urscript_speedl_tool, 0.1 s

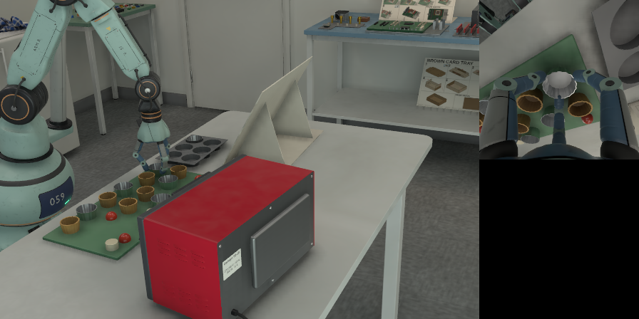R -284 734 1680, 0 100 0, 100 0 6, 49, tips 0 -32 146, 29 16 146, -28 16 146. Base. Camera 1520, -2 40 92, 100 5 0

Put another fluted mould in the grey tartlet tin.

speedl(in_tool([0.010, -0.003, -0.120, 0.00, 0.00, 0.00]), a=5)
rq_move(194)
set_thumb([0.000, 0.000, 0.000])
set_index([0.000, 0.000, 0.000])
set_middle([0.000, 0.000, 0.000])
set_base([0.000, 0.000, 0.00])
